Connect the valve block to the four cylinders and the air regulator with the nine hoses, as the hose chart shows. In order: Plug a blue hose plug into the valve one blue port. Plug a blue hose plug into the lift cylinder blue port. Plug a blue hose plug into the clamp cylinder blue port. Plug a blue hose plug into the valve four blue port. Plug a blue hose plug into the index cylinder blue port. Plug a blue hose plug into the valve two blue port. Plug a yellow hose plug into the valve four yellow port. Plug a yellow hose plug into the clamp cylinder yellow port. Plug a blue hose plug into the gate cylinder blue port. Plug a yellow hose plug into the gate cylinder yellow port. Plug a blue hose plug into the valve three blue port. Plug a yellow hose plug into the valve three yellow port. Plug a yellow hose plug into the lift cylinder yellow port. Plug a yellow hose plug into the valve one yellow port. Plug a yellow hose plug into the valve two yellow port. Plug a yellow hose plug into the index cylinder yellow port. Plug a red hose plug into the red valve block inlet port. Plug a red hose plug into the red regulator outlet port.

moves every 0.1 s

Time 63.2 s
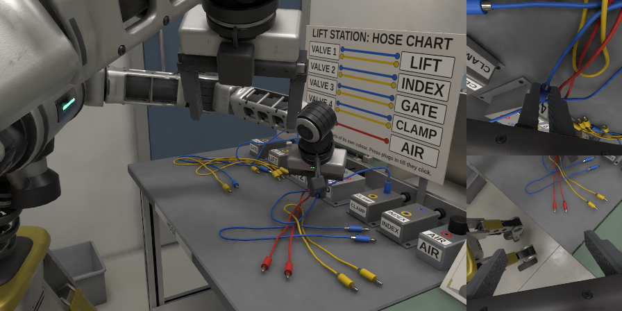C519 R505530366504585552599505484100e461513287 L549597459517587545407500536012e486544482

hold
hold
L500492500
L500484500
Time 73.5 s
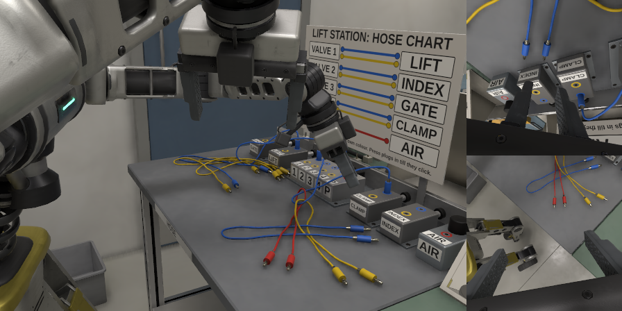C519 R505530366504585552599505484100e461513287 L561582437548587494516498599030e484542491

L501535499498499500500
L500528500
L500518500500500500500
L500508500
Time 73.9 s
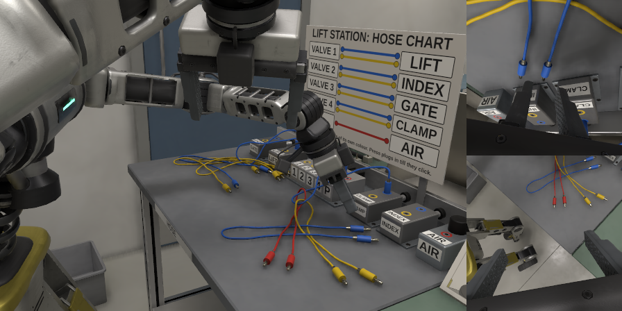C519 R505530366504585552599505484100e461513287 L562594436548587493515500599030e483548490

hold
hold
L501501501
L503502501
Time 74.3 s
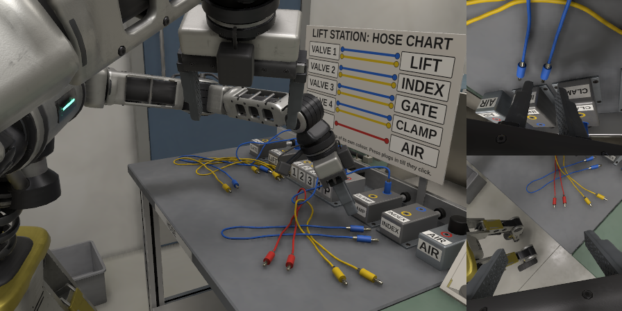C519 R505530366504585552599505484100e461513287 L562594437548587493515500599030e483548490

L505509500
L506516500
L506520500
L505520499
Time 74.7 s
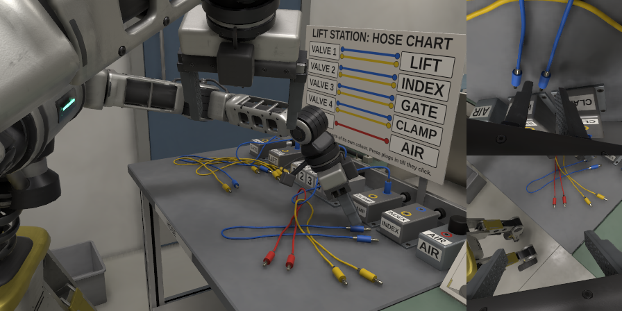C519 R505530366504585552599505484100e461513287 L564601436548587493515500599030e483551488

L503517499
L501513500
L501506500
hold
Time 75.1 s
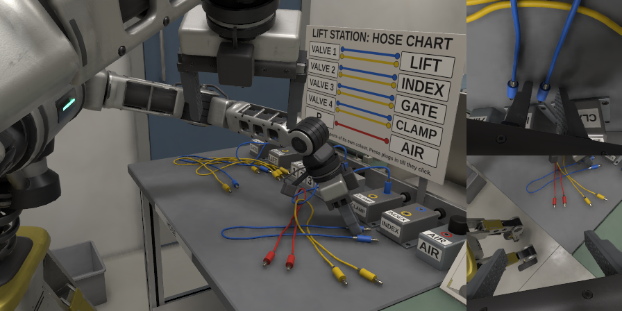C519 R505530366504585552599505484100e461513287 L565606436548587493515500599030e483553486

hold
L500500500500499500470
hold
L500500500500500500500
hold
